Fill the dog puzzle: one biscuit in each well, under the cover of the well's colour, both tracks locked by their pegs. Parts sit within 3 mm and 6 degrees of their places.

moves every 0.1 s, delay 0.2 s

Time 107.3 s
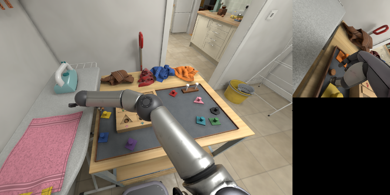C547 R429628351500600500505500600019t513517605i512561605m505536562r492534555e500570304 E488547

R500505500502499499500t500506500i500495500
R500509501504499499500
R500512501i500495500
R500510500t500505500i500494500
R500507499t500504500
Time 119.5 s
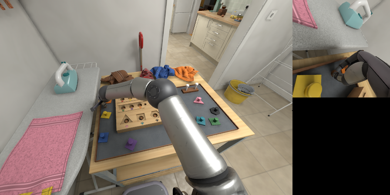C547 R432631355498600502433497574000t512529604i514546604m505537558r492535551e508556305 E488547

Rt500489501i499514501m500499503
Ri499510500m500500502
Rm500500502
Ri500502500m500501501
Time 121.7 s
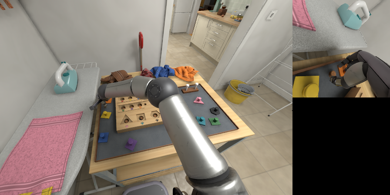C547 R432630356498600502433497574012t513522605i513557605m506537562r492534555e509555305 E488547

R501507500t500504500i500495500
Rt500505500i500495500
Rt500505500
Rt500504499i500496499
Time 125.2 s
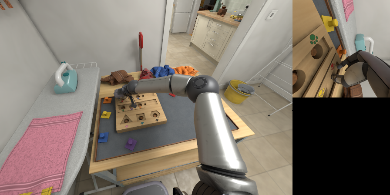C547 R458625366498588548400497502009t513524604i513555605m506537558r492535552e540556310 E488547

R499496499r500500501
Rm500500502r500500501
hold
Rt500499500m499500502
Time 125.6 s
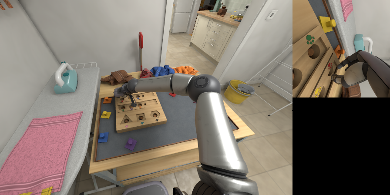C547 R458623366498588548400496502010t513523604i513556605m506537561r492534555e541556310 E488547

Rt500495500i500504500
R500496499t500494500i500505500m500500501
R500492499
R500485499499499499500
R500476499497498499500
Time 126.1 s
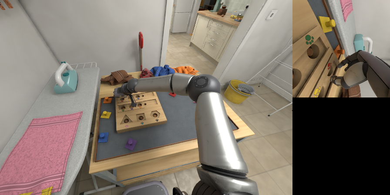C547 R458622366498588548400496502018t513518604i513560605m505537563r492534555e541555310 E488547

R501461500492495498500
R504446501487491497500
R509433500481487496500
R516428497477483495500
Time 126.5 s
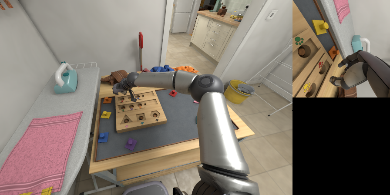C547 R459611366498591542400499498019t513517604i513561605m505537563r492534555e543556310 E488547

R530436493475481495500
R543450489476482496500
R550470488480485496500e502502501
R550485489484489497500
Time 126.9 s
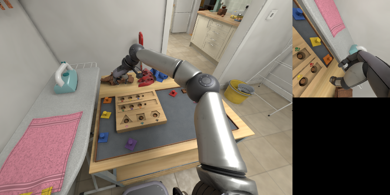C547 R467590364498599516402501479019t513517604i513561605m505537563r492534555e539555310 E488547

R540496491490493497500
R528500493494496498500
R515501495497498498500
R506500497
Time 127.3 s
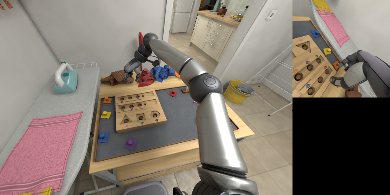C547 R481587361499600502405499469019t513517604i513561605m505537563r492534555e543556310 E488547

hold
hold
hold
hold
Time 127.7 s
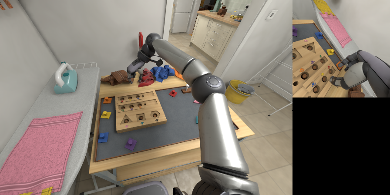C547 R483587360500600500405500468019t513517604i513561605m505537563r492534555e544556310 E488547

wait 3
Rt503502501i500504500m500500501
Rt523512499i500515500m499499513r500499506
Rt540530489i504540492m498524538r498507528
Rt540546474i506547483m498569536r495541545
Rt519553463i507542477m499586512r492578527
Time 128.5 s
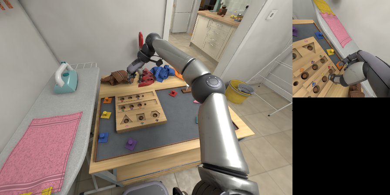C547 R483587360500600500405500468017t535528604i513578605m504537579r492532565e544556310 E488547

Rt496544467i507523482m500566489r493577501
Rt489526480i504510490r499548485
Rt492511492i502502498m500506494r501516489
Rt496498504i501494506m500481510r502496503
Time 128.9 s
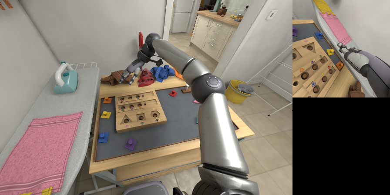C547 R483587360500600500405500468025t553583565i522619583m503623592r484614590e544556310 E488547

Rt493491512i502487512m501433510r503455514
Rt486485515i502478516m501414477r506421492
Rt481486511m501434454r506426460
Rt485490505r505460452
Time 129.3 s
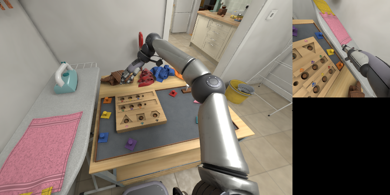C547 R483587360500600500405500468000t540574577i524603596m504544589r488553594e544556310 E488547

Rt491494501i500494503m500496480
Rt496498500i500495502
Rt499498499m500501495r500500495
R494500495t500498500i500498501r500501496
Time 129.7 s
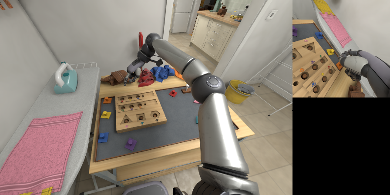C547 R483587360500600500405500468000t528567579i524594601m504533558r492531553e544556310 E488547

R487500489500501501500
R482514484500502502500
R483536484499504503500
R487560487499505504500
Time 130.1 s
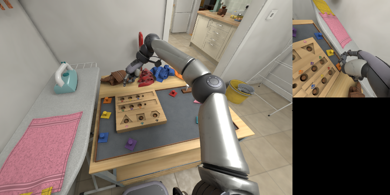C547 R480588358499600500405499469000t528566579i524592602m504534554r492532549e545556309 E488547

R492575492498506505500e520534503
R495577495499506505500e517538503
R498571497499505504500
R499556497500504503500
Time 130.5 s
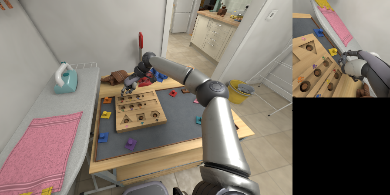C547 R476610355495600498403494475000t528566579i524592602m504534554r492532549e551565310 E488547

R499540498
R499525498500501501500
hold
hold
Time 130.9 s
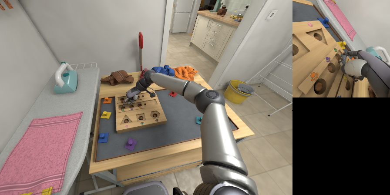C547 R476626354492600498403492478000t528566579i524592602m504534554r492532549e553573311 E488547

hold
hold
R500502499
R500506499
R500509499
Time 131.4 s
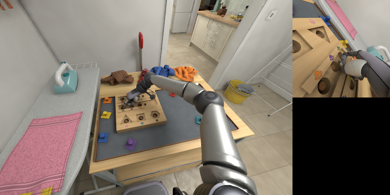C547 R476628354492600498403491478000t528566579i524592602m504534554r492532549e553574311 E488547

R499508499
R497505499
R496502499
R496498499
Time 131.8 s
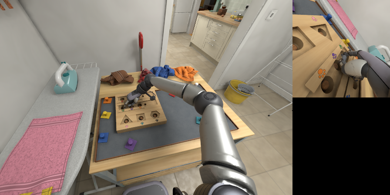C547 R476630354492600498403491478000t528566579i524592602m504534554r492532549e552575311 E488547

R497497499
R500496499
R502498499
R503500499
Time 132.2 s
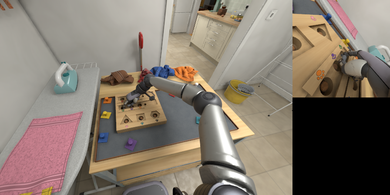C547 R475630354492600498403491478000t528566579i524592602m504534554r492532549e552575311 E488547

R501502499
R498503499
R496501499
hold
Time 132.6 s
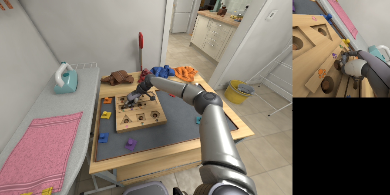C547 R476631354491600498403491478000t528566579i524592602m504534554r492532549e552575311 E488547

R497498499
R498493499
R499487499
R501480498
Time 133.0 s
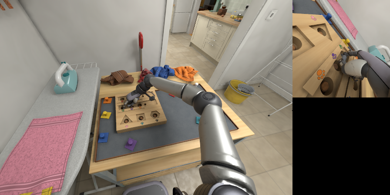C547 R475630354491600498403491478000t528566579i524592602m504534554r492532549e552575311 E488547

R506476495
R521476486
R538480477e546489482
R554487468e559494474
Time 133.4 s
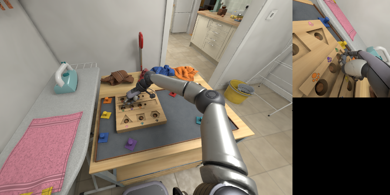C547 R477623353492600498403491478000t528566579i524592602m504534554r492532549e555571310 E488547

R561495464e563500467
R555505466
R544514472
R527519482
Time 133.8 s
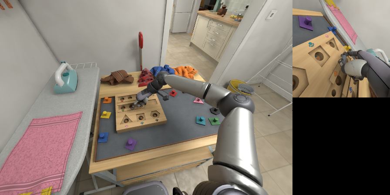C547 R495621343491600499403491479000t528566579i524592602m504534554r492532549e574570301 E488547

R514519491
R504513497
hold
hold
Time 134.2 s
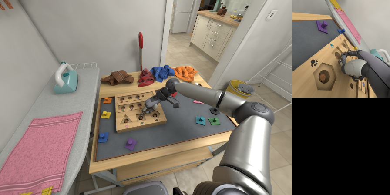C547 R503627338491600498403491478000t528566579i524592602m504534554r492532549e580572296 E488547

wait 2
R500503499
R500507499
R500509499
R499508499
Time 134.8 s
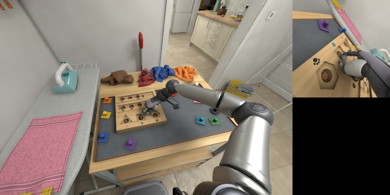C547 R503628338492600498403491478000t528566579i524592602m504534554r492532549e580572296 E488547

R498505498
R497502497
R497498497
R498497498
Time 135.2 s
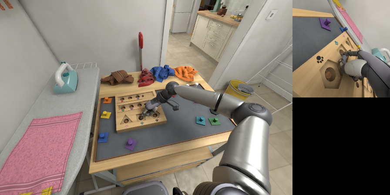C547 R503630338492600498403491478000t528566579i524592602m504534554r492532549e580573296 E488547

R500497500
R501498501
R502500502
R500502501
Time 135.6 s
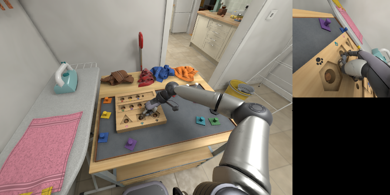C547 R503630338492600498403491478000t528566579i524592602m504534554r492532549e580573296 E488547

R499502499
R497501497
R497498496
R498497497
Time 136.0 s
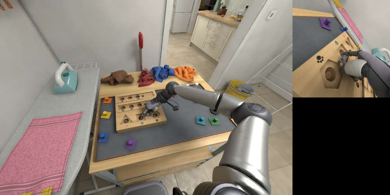C547 R503630338491600498403491478000t528566579i524592602m504534554r492532549e580573296 E488547

R500497500
R501498502
R501501502
R500503501
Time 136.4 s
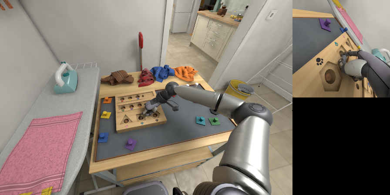C547 R503630338492600498403491478000t528566579i524592602m504534554r492532549e580573296 E488547

R499503498
R498501497
R498499496
R498498498
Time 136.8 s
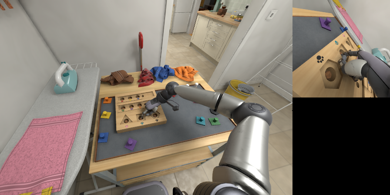C547 R503631338491600498403491478000t528566579i524592602m504534554r492532549e580573296 E488547

R498493499
R499487499
R499479499
R499470499
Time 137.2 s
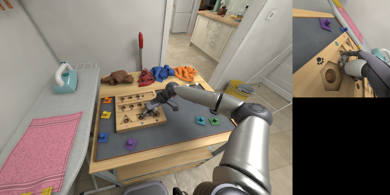C547 R502630338492600498403491478000t528566579i524592602m504534554r492532549e580572296 E488547

R495454500500501499500e499485499
R488440500501500497500e493479503
R469439502501500496500e478474513
R451448503501500494500e463473522
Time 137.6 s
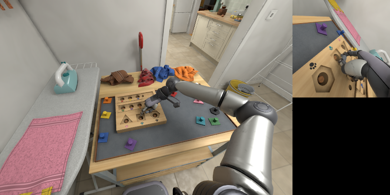C547 R502619338492600498403492479000t528566579i524592602m504534554r492532549e580568296 E488547

R439468504501500495500e453477526
R439484504501500495500e452484524
R451495503
R465498502
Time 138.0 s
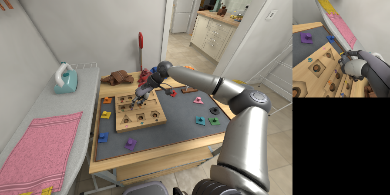C547 R487603339498600499402498479000t528566579i524592602m504534554r492532549e567560303 E488547

R480499501
hold
hold
hold
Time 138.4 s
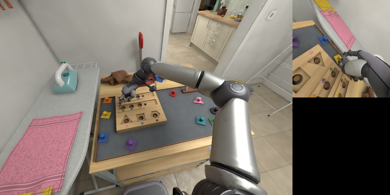C547 R476602340500600500402500479000t528566579i524592602m504534554r492532549e559559306 E488547

hold
R509500494501503500500
R521500488501508500500
R541500478501518502500
R556504470501529503500
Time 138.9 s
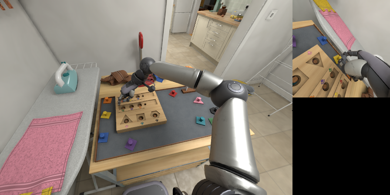C547 R478603339500600500402500482000t528566579i524592602m504534554r492532549e563558305 E488547

R560522467501538505500e574513446
R553542469500542506500e564524446
R534555477500537506500e544528460
R518556485500530505500
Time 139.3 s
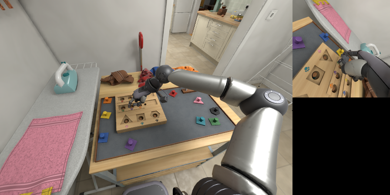C547 R494606331497600502401496513000t528566579i524592602m504534554r492532549e585561290 E488547

R506546493500519503500
R501534497
R500519499500504500500
hold
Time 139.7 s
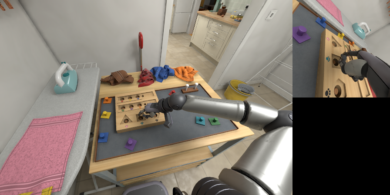C547 R501625327492600504411491545000t528566579i524592602m504534554r492532549e591567284 E488547

hold
hold
hold
hold
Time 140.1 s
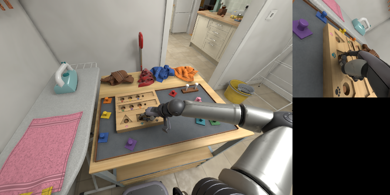C547 R501627326492600504412491546000t528566579i524592602m504534554r492532549e591568284 E488547

hold
R499499501
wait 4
R499504498
R500508498
R500510498
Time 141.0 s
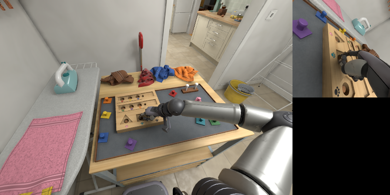C547 R501627327492600504412491546000t528566579i524592602m504534554r492532549e591567284 E488547

R500509499
R500505500
R501502502
R501499502
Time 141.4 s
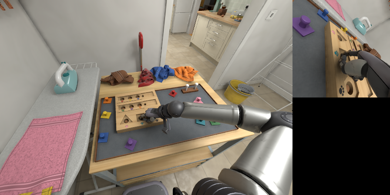C547 R501631326492600504412491546000t528566579i524592602m504534554r492532549e590568285 E488547

R500497501
R499497499
R497498497
R497501497
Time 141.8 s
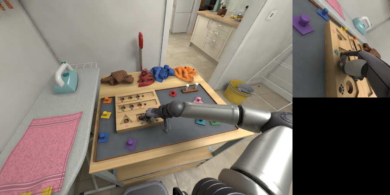C547 R502630327492600504412491546000t528566579i524592602m504534554r492532549e591568284 E488547

R498503498
R500503500
R501501502
hold
